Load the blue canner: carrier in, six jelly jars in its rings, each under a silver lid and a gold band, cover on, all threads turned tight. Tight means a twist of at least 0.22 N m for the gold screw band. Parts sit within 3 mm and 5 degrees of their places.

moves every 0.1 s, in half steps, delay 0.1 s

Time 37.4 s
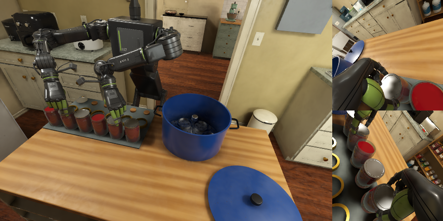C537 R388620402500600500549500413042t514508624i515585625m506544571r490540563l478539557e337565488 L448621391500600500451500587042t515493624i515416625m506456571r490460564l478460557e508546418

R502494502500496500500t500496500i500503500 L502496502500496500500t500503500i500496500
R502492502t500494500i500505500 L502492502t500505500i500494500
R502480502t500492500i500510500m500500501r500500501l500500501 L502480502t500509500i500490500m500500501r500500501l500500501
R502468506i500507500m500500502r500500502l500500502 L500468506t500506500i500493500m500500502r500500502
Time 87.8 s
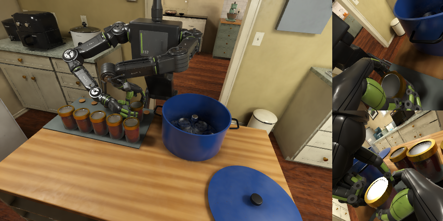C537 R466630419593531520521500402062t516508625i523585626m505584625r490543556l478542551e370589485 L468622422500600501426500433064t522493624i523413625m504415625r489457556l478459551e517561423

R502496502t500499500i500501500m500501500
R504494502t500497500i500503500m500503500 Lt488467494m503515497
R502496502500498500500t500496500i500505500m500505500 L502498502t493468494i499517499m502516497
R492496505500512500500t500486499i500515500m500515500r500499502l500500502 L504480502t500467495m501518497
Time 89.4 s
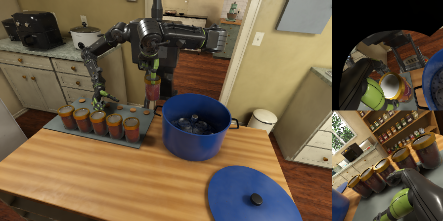C537 R429628426581531450448500415092t515493625i524600625m506600625r491540566l479539559e371601536 L493576406500600500521500402064t514493624i525414625m506414625r489457556l478459551e552539421

R397496515500530500500 L602494409500410500500t503468495e588504524
R397496515498528500500 L602496409498410500500t503466494e578504525
R397496515498528498500 L597500415498416500500t503465494i497518498m500517497e566504526
R397496517500528498500 L578516433498434500500t503464493
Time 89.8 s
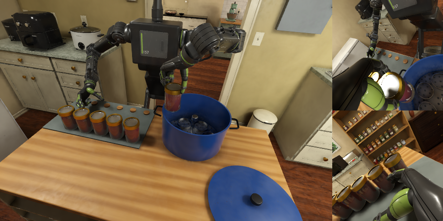C537 R406628428568531434431500428092t515493625i524600625m506600625r491540566l479539559e374598549 L515575386500600501578501437064t515493624i524414626m506414625r489457556l478459551e571540426

R399496513500528500500 L555542454498454500500
R402496501500526500500 L526580476498478498500t502465494
R417498482500522500500 L506608494e514546499
R450500443500514498500 L498624502e508552495
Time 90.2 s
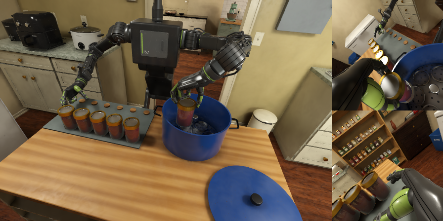C537 R384627429555531422418500443092t515493625i524600625m506600625r491540566l479539559e377597555 L525589377500600500592500462064t516493624i524414625m505414625r489457556l478459551e580545429

R488504413 L498618502e504546498
R524508404 L500590502500500500500
R544510415500500502500 L500552504
R542506441 L502518504
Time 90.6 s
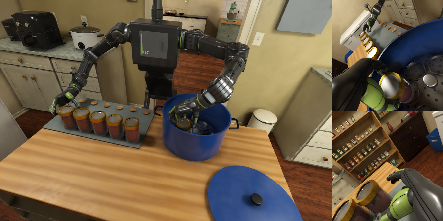C537 R383629411552531420416501446092t515493625i524600625m506600625r491540566l479539560e373603540 L524612377500600501592500461064t516493624i524414625m505414625r489457556l478459551e581555428

R530502466
R515498487
hold
hold
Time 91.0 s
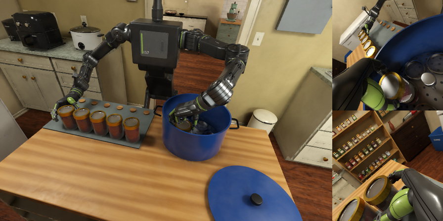C537 R388629404551531420416500446092t515493625i524600625m506600625r491540566l479539560e374607531 L524613377500600500592500461064t516493624i524414625m505414625r489457556l478459551e581556429

hold
hold
hold
hold
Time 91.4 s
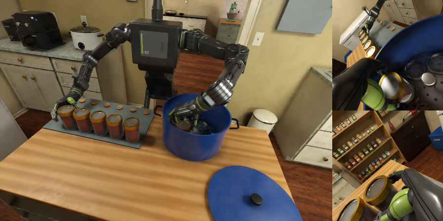C537 R388629404551531420416500446092t515493625i524600625m506600625r491540566l479539560e374607530 L524613377500600500592500461064t516493624i524414625m505414625r489457556l478459551e581556429

Lt501466494i498517499m501517497
Rt500507500i500492500m500493500 L500498504
R500498502500498500500t500511500i500487500m500488500 L502508504500500502500
R500498504500496500500t500510500i500488500m500488500 L504518504
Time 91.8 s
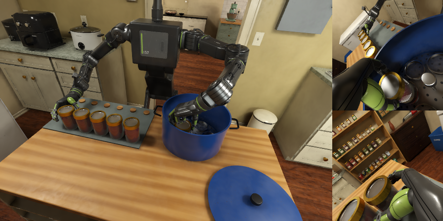C537 R388629404551531420416500446083t515498625i523595625m506596625r491540566l479539560e374607530 L524614377500600500592500461064t515493624i524414626m506414625r489457556l478459551e581556429

R500496504500498500500t500510499i500488500m500488500 L502520502
R500498504500502500500t500510499i500499500m500495500 L500516502
R502498502498504500500t500503500i500498500m500499500 L500514504
Rt501519500i499491500m500492499r500500498l500500498 L502512504
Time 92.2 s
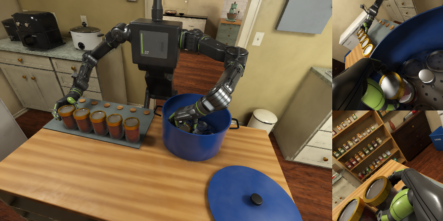C537 R387629404552531421416500445064t515507624i524586625m506586625r491540566l479539560e374607531 L524618377499600500592501461064t515493624i524414626m506414625r489457556l478459551e581559429

R500496502500500500500t502534496i499482499m500484497r500500497l501500497 L502510502
Rt502539493i499479498m499481496 L500506502
Rt502541491i499476497m499478495r499500497l501501497
Rt503541490r499500497 Lt502465494i497518498
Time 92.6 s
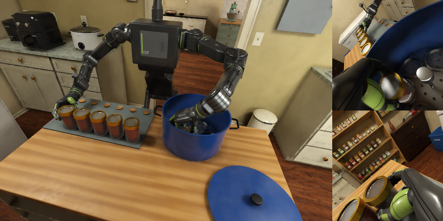C537 R388629404551531420416500446061t515509625i524585625m506585625r491540563l479539557e374607531 L525621377499600500592501461064t515493624i524414626m506414625r489457556l478459551e581560428

Rr500500497l500500498
Rr500501497l500500498
R502494504 L500502502t501475497i498512499m501512498
R505480512t503540491i498477497m500479495r500501497l500501498 L500500502500498500500t500493500i500504500m500504500
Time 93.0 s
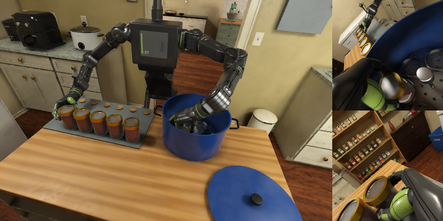C537 R387629404551531420416500446061t515509625i524585626m506585625r490541559l479540554e374607531 L524621377499600500592501461064t515493624i524414625m506414625r489457556l478459551e581561429

R508466526t503537492i498479497m500481496l500501498e485474517 L502500502500496500500t500501500i500499500m500499500
R514470555t504533494i499481498m500483497r500501498e493472549 L502498502500496500500t500503500i500496500m500496500
R526484582500502500500t504530495i499483498m500484497l500501499e515486575 L502494504t500505500i499495500m500495500
R552494589500506500500t504527496i499485498m500486497r499501499e542512581 L502482504t500510499i499489500m500489500r500502504l501502503
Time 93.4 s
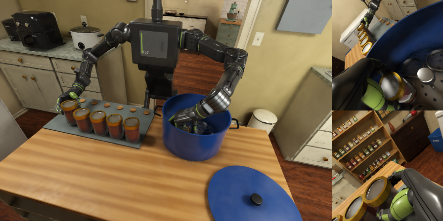C537 R389625412551531420416500446061t514508625i524584626m506585625r490542557l478541552e373603536 L524621377499600501593501463070t515496624i524411625m506411625r489457556l478459551e582560429

R579494575498510500500r499501499e561536566 L502464504t500507500i500494500m501494500r500501504l501502505
R599496542498516500500t505528496e578568529 L502440502t500503500i500498500r500502507l500501504
R613496513498520500500t505530496e596590496 L502418502500494500500t500499500i500502500l500500502
R618496498498522500500t505534494i499483498m499484497e615598476 L498408502500478500500m500501500r500501505l500500502
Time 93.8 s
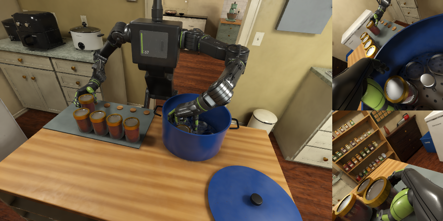C537 R406625425543531415411500455062t514508625i523584625m506584625r490543556l478542551e385610550 L524612378499600500593501464085t515504624i524404625m506404625r490459562l478460556e582557429

R616496496500520500500t505535494i499482498m499483497e633588473 L493414509500456500500r500500502
R612496499500518498500t505536493e639572475 L480438525500434500500r500500502l501500502
R606494499500518498500e635552477 L465460542500420500500t500499500e557454550
R590496500500516500500e602532473 L457480549500422500500l501500502e543454543
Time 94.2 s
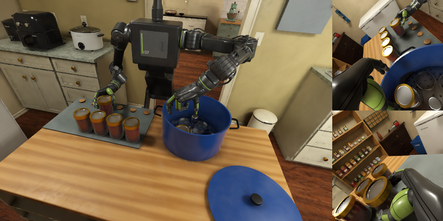C537 R430625423530531410405500469061t515508625i523584625m506584625r489543556l478542551e412629545 L521597381500600500600500501083t515502624i524405625m506405625r490460566l478461558e590549435

R574496499498514500500t505535493e564520468 L455490547500432500500e524460530
R566500498498512500500e542516465 L453500543500440500500e509462519
R564500498500510500500t505533494m500484497e538514461 L453498543500442500500
R564498500500510500500t504532495i499483498m500485497e535512460 L455496545500442502500
